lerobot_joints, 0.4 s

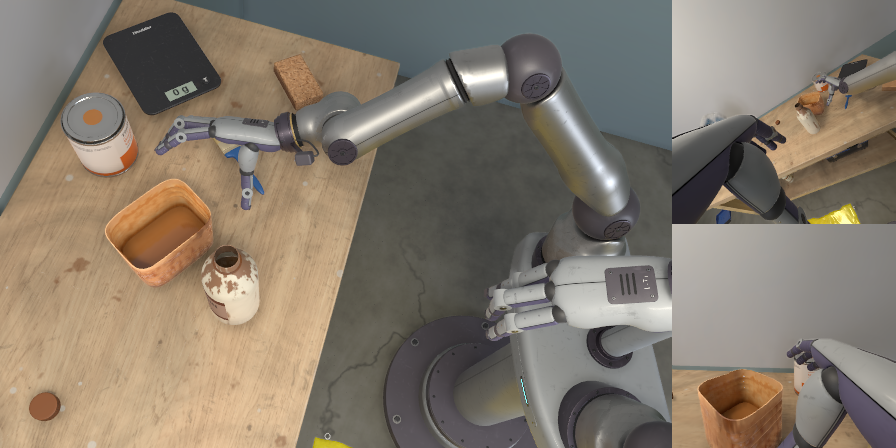R joints -2 35 89 8 -15 13, 737 -236 1011, 57 47 -68, 82 -43 38, 106, tips 16 -31 125, 30 133 126, 5 134 126, -20 134 122. L joints -67 4 82 -39 91 53, 314 65 1296, 0 0 -100, -99 10 0, 106, tips 17 12 136, 28 -115 137, 6 -116 138, -18 -116 134. Camera 617 239 1901, -10 -41 -91, -99 3 10
{"right_j1.pos": -2.4, "right_j2.pos": 35.5, "right_j3.pos": 89.0, "right_j4.pos": 8.3, "right_j5.pos": -15.2, "right_j6.pos": 13.1, "right_grip.pos": 100, "right_thumb_x.pos": 16.0, "right_thumb_y.pos": -30.6, "right_thumb_z.pos": 125.0, "right_index_x.pos": 30.4, "right_index_y.pos": 132.8, "right_index_z.pos": 125.6, "right_middle_x.pos": 5.5, "right_middle_y.pos": 133.9, "right_middle_z.pos": 125.9, "right_ring_x.pos": -19.5, "right_ring_y.pos": 134.0, "right_ring_z.pos": 122.3, "left_j1.pos": -66.8, "left_j2.pos": 4.4, "left_j3.pos": 82.2, "left_j4.pos": -39.5, "left_j5.pos": 90.5, "left_j6.pos": 52.9, "left_grip.pos": 100, "left_thumb_x.pos": 16.5, "left_thumb_y.pos": 12.1, "left_thumb_z.pos": 135.8, "left_index_x.pos": 28.4, "left_index_y.pos": -114.9, "left_index_z.pos": 137.3, "left_middle_x.pos": 5.5, "left_middle_y.pos": -115.6, "left_middle_z.pos": 137.8, "left_ring_x.pos": -17.6, "left_ring_y.pos": -116.0, "left_ring_z.pos": 133.8}

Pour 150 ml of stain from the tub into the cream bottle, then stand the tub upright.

{"right_j1.pos": 0.1, "right_j2.pos": 36.1, "right_j3.pos": 99.6, "right_j4.pos": -2.6, "right_j5.pos": -30.3, "right_j6.pos": 40.2, "right_grip.pos": 100, "right_thumb_x.pos": 16.9, "right_thumb_y.pos": -30.9, "right_thumb_z.pos": 124.7, "right_index_x.pos": 30.1, "right_index_y.pos": 132.1, "right_index_z.pos": 125.6, "right_middle_x.pos": 5.5, "right_middle_y.pos": 133.9, "right_middle_z.pos": 125.9, "right_ring_x.pos": -19.9, "right_ring_y.pos": 134.0, "right_ring_z.pos": 122.3, "left_j1.pos": -66.8, "left_j2.pos": 4.4, "left_j3.pos": 82.2, "left_j4.pos": -39.5, "left_j5.pos": 90.5, "left_j6.pos": 53.0, "left_grip.pos": 100, "left_thumb_x.pos": 16.5, "left_thumb_y.pos": 12.1, "left_thumb_z.pos": 135.8, "left_index_x.pos": 28.4, "left_index_y.pos": -114.9, "left_index_z.pos": 137.3, "left_middle_x.pos": 5.5, "left_middle_y.pos": -115.6, "left_middle_z.pos": 137.8, "left_ring_x.pos": -17.6, "left_ring_y.pos": -116.0, "left_ring_z.pos": 133.8}
